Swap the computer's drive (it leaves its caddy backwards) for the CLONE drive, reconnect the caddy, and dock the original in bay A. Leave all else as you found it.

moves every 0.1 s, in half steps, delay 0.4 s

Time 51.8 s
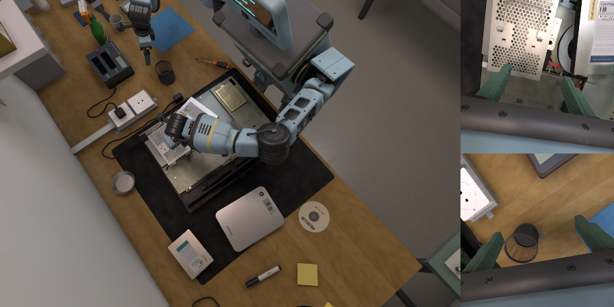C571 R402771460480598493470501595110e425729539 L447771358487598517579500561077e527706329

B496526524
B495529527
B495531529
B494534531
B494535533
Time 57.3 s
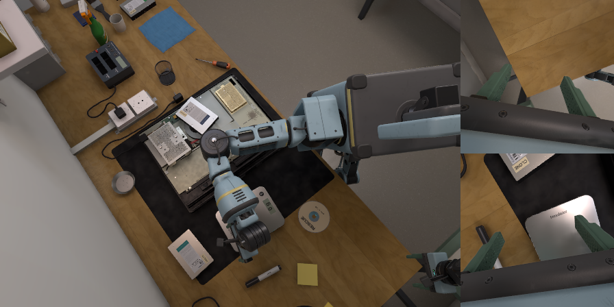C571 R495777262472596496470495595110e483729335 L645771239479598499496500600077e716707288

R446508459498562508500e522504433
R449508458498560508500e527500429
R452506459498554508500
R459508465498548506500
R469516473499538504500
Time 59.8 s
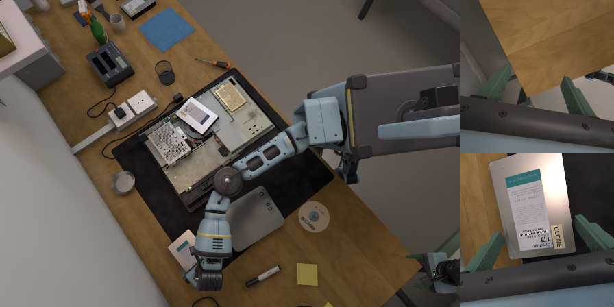C571 R460801246469592523573508567110e493739308 L645771239479598499496500600077e716707288

R499514504507504492500
R498514506506502494500
R498518508503502497500
R495522509
R496516505
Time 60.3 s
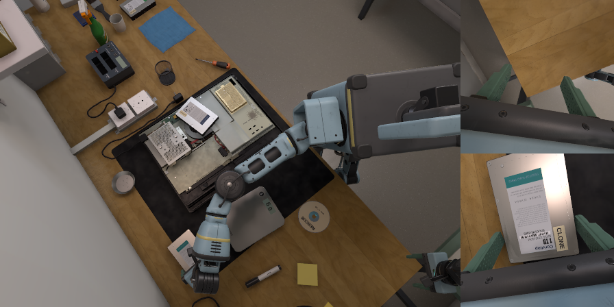C571 R459803246473593526575503566110e495740305 L645771239479598499496500600077e716707288

R499506502500500500460
R499502502500500500460
R499502502500500500460
R499502502500500500490
R499498502500500500490
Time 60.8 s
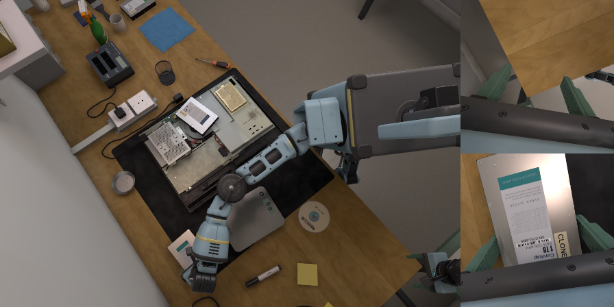C571 R459807248475593528576500565110e496742304 L645771239479598499496500600077e716707288

R499480502500500500490
R498454499
R500422500500498500500
R508402501502494501500
R522404511502478501500
R539422521500460500500
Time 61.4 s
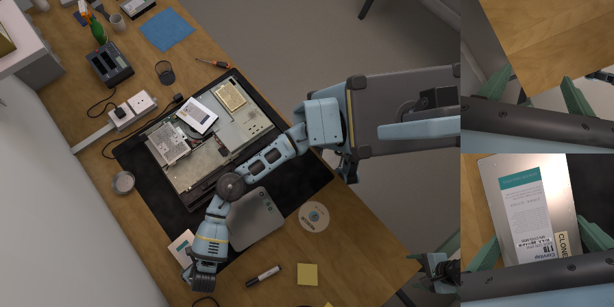C571 R458805248476593528576500565108e495741305 L645771239479598499496500600077e716707288

R549450531502446501500
R555474533502440501500
R559486532502438501500
R561488533503438499500
R564488529503438499500
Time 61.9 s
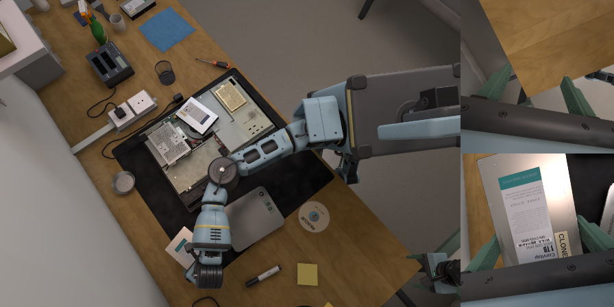C571 R464783251470593521559501580108e490734314 L645771239479598499496500600077e716707288

R565486526500438500500
R569488520500438500500
R574488518500438500500
R578490511502438501500
R582490506502438501500
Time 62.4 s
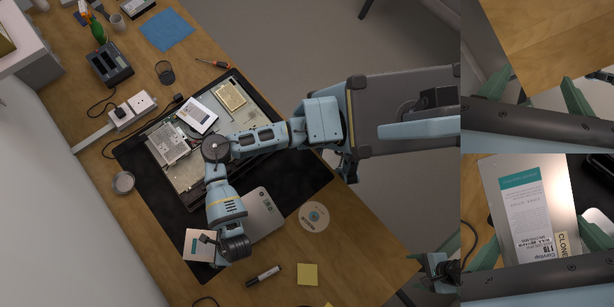C571 R481779259463593501504500600108e484730332 L645771239479598499496500600077e716707288

R588490501500438500500
R591490498500438500500
R592490496500438500500
R592490494500440500500
R585492496498444499500
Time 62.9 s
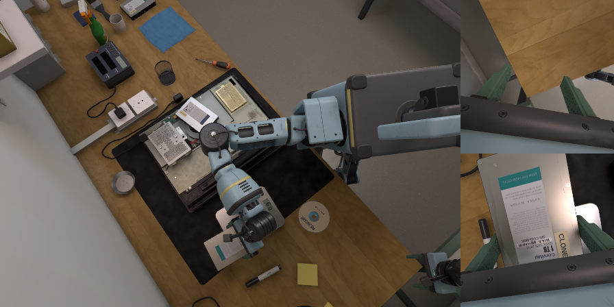C571 R502777263468593480447500585108e482728341 L645771239479598499496500600077e716707288

R578492498498448499500
R566492498500456500500
R551494498500466500500
R530494499498482499500
hold
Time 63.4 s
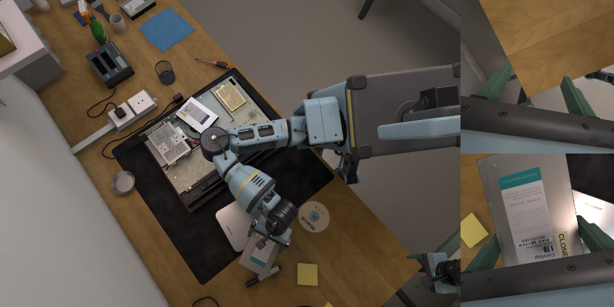C571 R526775262484593466409500542108e483728337 L645771239479598499496500600077e716707288

hold
hold
R500496500497500501500 B499500499
B496497493
B489491480
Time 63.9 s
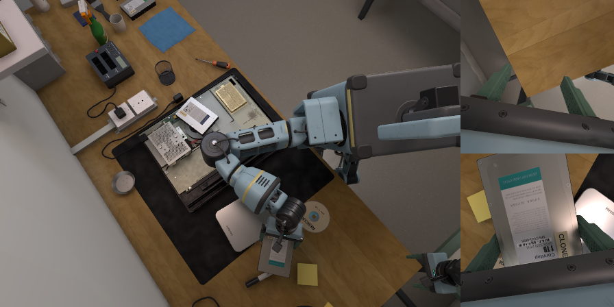C571 R535775262492593464403500522108e483729333 L645771239479598499496500600077e716707288

B480485466
B472479453
B466475443
R499496504 B462472435
B459471430
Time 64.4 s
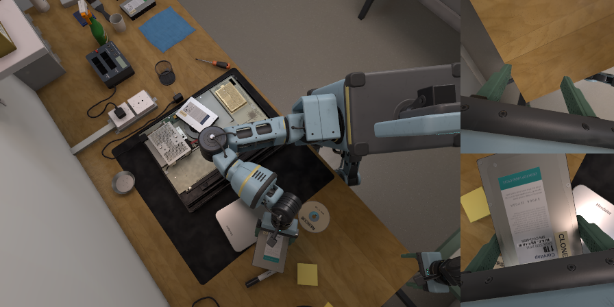C571 R529775267490593464404499526108e481729339 L638772240478598500500500600077e712707288

B457470427
B457470427
B459471431
B463474438
B469478447
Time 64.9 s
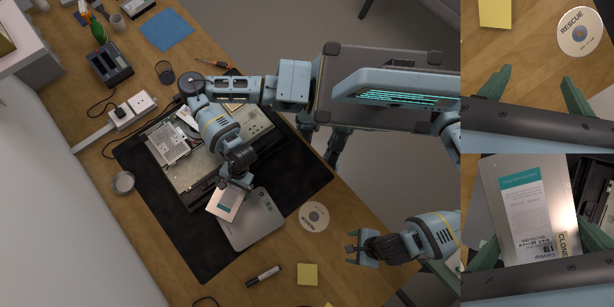C571 R491775313482593467413500548108e462729390 L590771261480598505524500597077e676707289

B476482457
B483487470
B491493485
B498498495
B502497496
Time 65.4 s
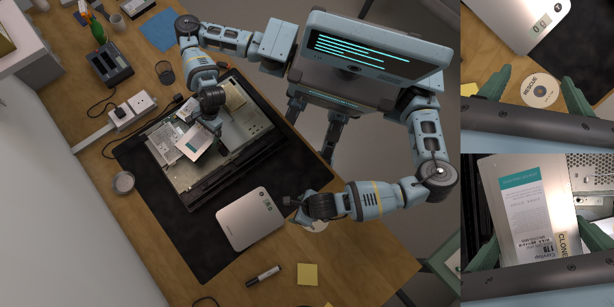C571 R466775367475593472427500568108e456729451 L550771293481598509546500589077e638707299

B502491492
B502485487
B502481483
B502477479
B503474476
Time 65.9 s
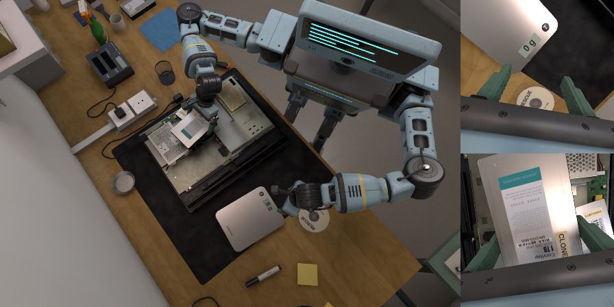C571 R462774377473593474430500571108e457729465 L543771298481598511550500587077e629707303

B504471473
B504468470
B504465468
B504464466
B504463466
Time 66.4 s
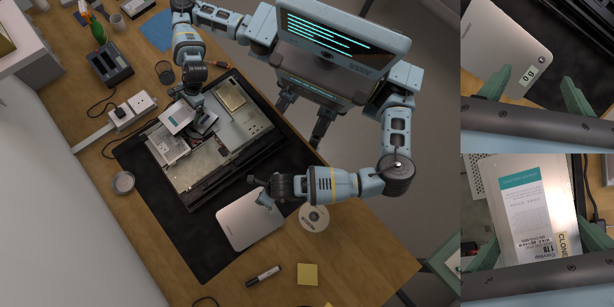C571 R447774392471593476436500576108e450729479 L522771308482598512557500582077e610707305

B504463466
B504464466
B504465467
B504466469
B504468471
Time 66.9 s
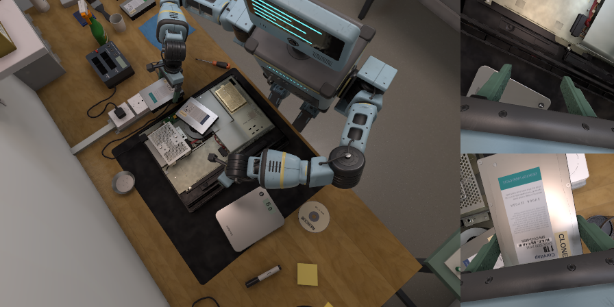C571 R426775418468593480446500584108e440729503 L489771325484598514567500575077e578707311

B504471473
B503475476
B502479479
B502482483
B502487488
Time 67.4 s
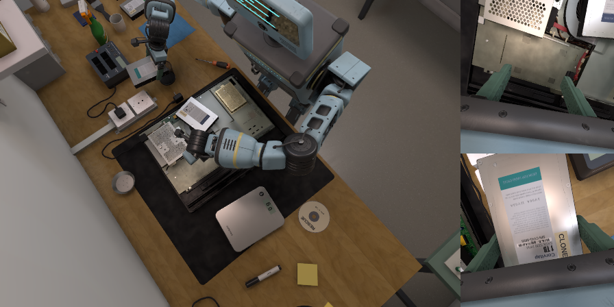C571 R409775446466593484456500590108e433729529 L461771346486598516575500566077e546707321

B501492492
B501496496
hold
hold
hold
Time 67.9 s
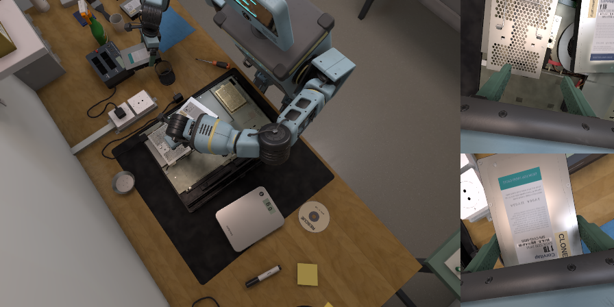C571 R402775462465593486462500593108e431729544 L447771358487598517579500561077e528707329

hold
R497498482502482501500 L492506499
R496500461502464501500 L482512496
R493504445504452501500 L475518494
R492504441504444499500 L472518495
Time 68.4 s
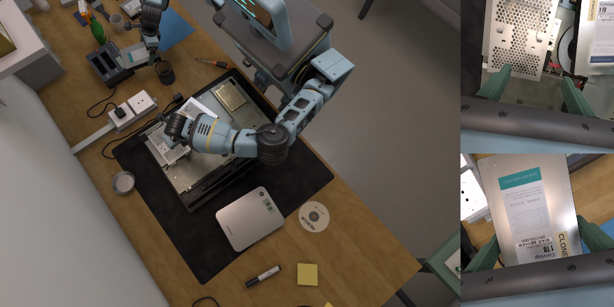C571 R402775462465593486463500593108e431729546 L446771359487598517580500561077e527707329

R493504437504440499500 L473518498
R493502437504440501500 L476516496
R493502437504440501500 L478514497
R493502437504440499500 L480512496
R493504439504440499500 L482514496
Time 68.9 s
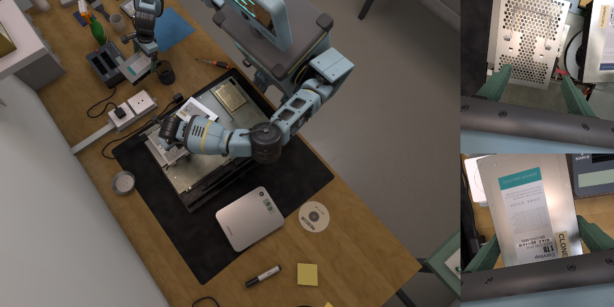C571 R400776450474594477429498570108e425732539 L440775358487598517580500561077e522710332

R493504439504440499500e471508440 L486510498
R493502439504438499500e474506439 L492504499
R493502439504438501500e475508429 L498502499500498500500
R494502441504440501500e478508425
R493504443503440499500e482508427
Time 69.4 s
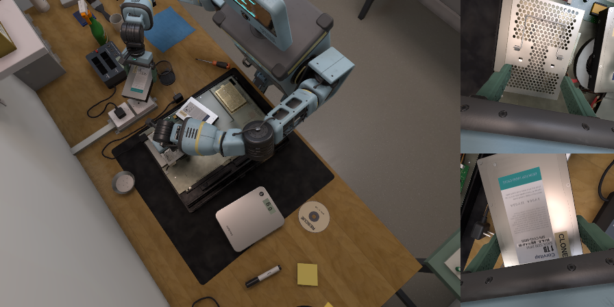C571 R398778432491595471402496519108e416737525 L434779357487598517580500560077e517714335

R493502445503444499500e486506426
R493502449503448499500e489504429
R495500456503456499500e493500437
R496500467503464499500e496500448
R497496482500480500500e499498472
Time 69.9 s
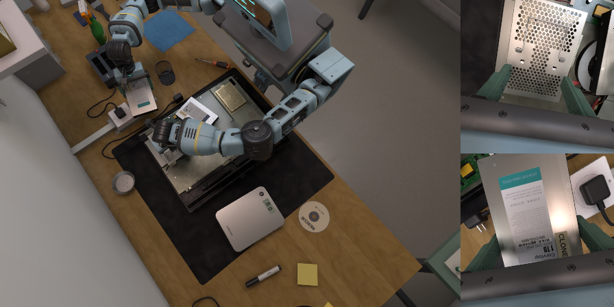C571 R396780416508597476408498461108e410739505 L434779357487598517579500561077e516715336

Re500500494
hold
R502498501
R503496499499500497500
hold
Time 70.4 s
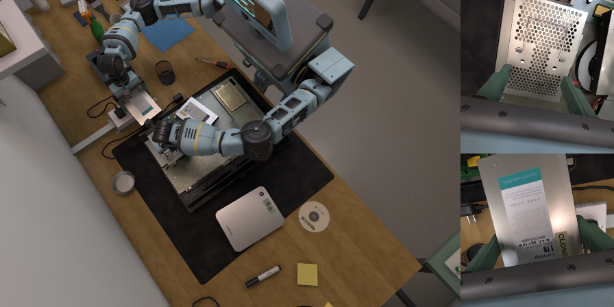C571 R394781407515597483425500434108e408740489 L434779357487598517579500561077e516715336

R503498499 L496502507
R504506493 L485508520
R508512488 L477512530
R511512487 L474514536e469504532
R513510487 L477516532498502499500e473506531
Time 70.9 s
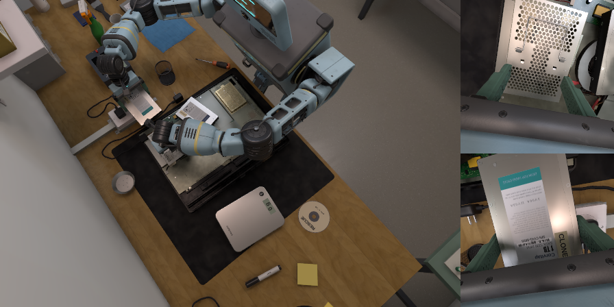C571 R394781407515597482424500434108e408740489 L434779357487598517579500561077e516715336

R510510489 L482514522e480510523
R508510488 L490514511
R510510489 L498520506
R510506489 L499518502
R508506490
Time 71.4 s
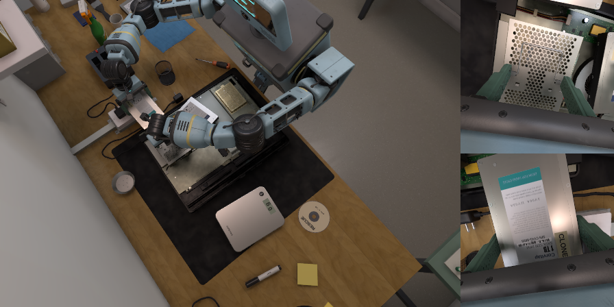C571 R397785404515597482424500435108e408742487 L428783365488598516580500560077e510717342

R504504493
hold
R500496500
L502504501500500500460
R500496500 L502504501500500500460
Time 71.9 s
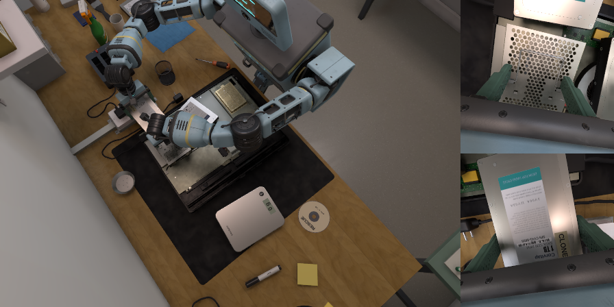C571 R399788401515597482424500435108e409743485 L427786366488598516580500561077e508719344

L500504500500500500460
L500504500500500500490
L500504500500500500490
L500504500500500500490
hold
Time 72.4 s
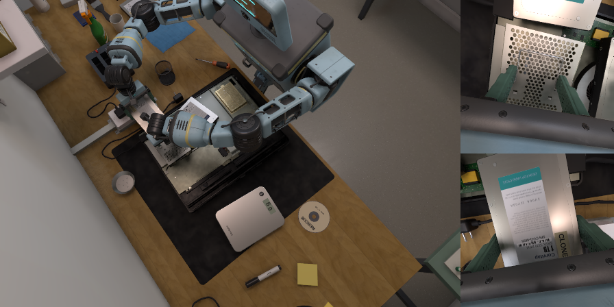C571 R399788401515597482424500435108e409743485 L427786366488598516580500561062e508719344

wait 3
R497500501
R496502501
R502500494
R509496486
R511496485
R508494488
R503492490
R498490493
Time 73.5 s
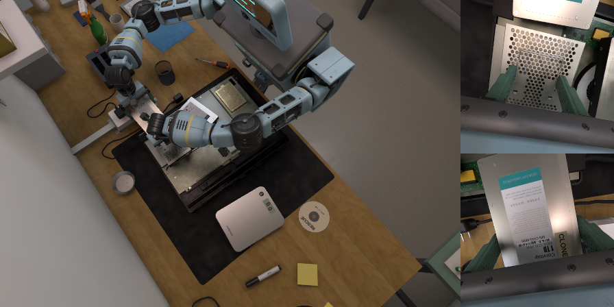C571 R399789401515597482424500435108e409744484 L427786366488598516580500561062e508719344

R496492492497500497500
R497494491495502496500 L500504500
R503498490492504493500
R509502490488506492500
R514504490487506489500e499508515
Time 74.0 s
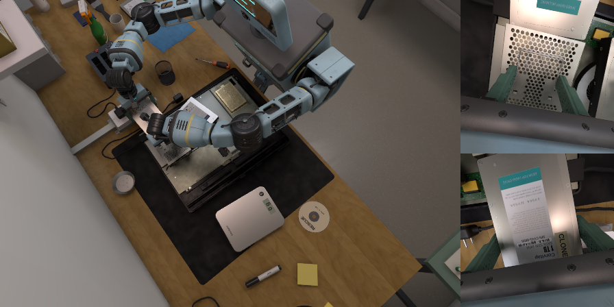C571 R400788398515597483424500435108e409744482 L427786366488598516579500561062e508719344

R518506489487506489500e500508513
R521508488487508489500e502514513
R523510487489506490500e503514509
R515506492492502491500
R504500499
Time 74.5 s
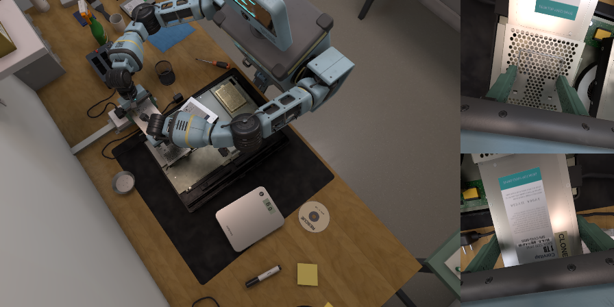C571 R401790396519595477423500436108e409745483 L427786365488598516579500561062e508719344

hold
hold
R507496492
R514496483
R521496473
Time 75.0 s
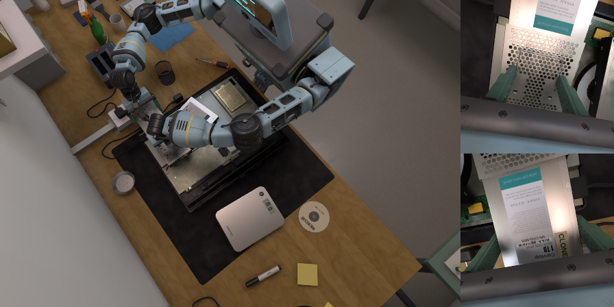C571 R405792393524592469420500440108e410748485 L427786366488598516579500561062e508719344

R526496466
R530496461501500498500
R532496460
R528496465
R523496474
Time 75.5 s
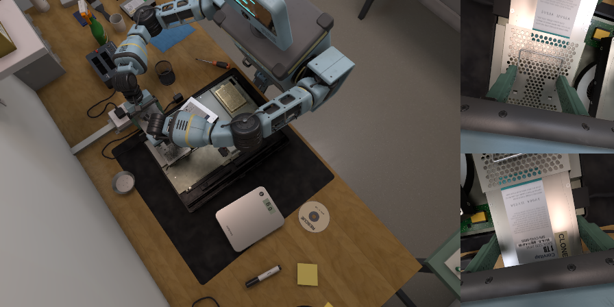C571 R409792389523592469420500439108e410748482 L427786366488598516580500561062e508719344

R513496487
R506500496502500501510
hold
R497498503 L499504502502500501500
R478500529499500497500
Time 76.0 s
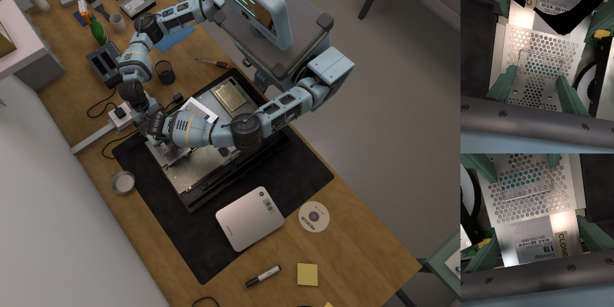C571 R415792380524592469420500439108e411749474 L427786366488598516580500561062e508719344

R460498552496500494500
R452498564494498494500e492496565
R453498560494498494500
R468498540
R484500518499500497500
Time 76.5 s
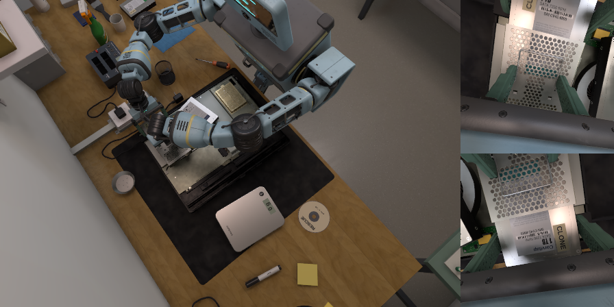C571 R413792384524591468420500439110e411749475 L427786366487598516579500561062e508719344

R494500504
hold
hold
R500500500500500500460
R500500500500500500460
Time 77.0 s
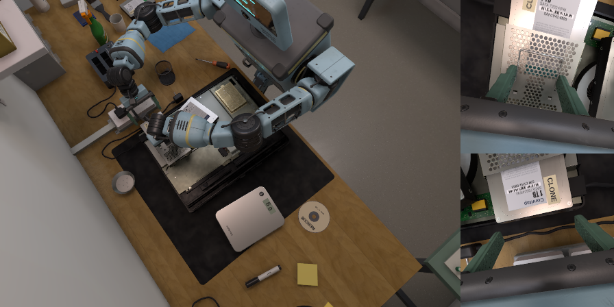C571 R404791395528589464421500439110e410749488 L427786366488598516579500561062e508719344

R500500500500500500460
R500500500500500500460
R500500500500500500463
hold
hold
hold
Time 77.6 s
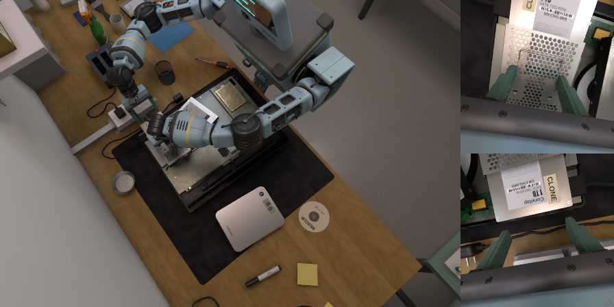C571 R404791395528589464421500439077e410749488 L427786366488598516579500561062e508719344

R505500491
R516500478
R526500466
R530500461
R533500456
